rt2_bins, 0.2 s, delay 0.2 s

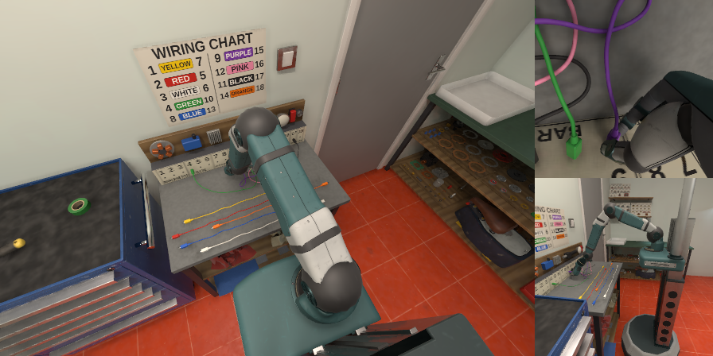R 718 83 50, 91 -30 -29, -6 60 -80, 3, tips 19 35 124, 16 61 126, 6 45 62. Base. Camera 11 150 828, 57 -19 -80, -32 -95 0

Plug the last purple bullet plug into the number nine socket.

0 107 107 134 159 138 89 237 127 128 128 128 128 128 128 127 130 128 128 128
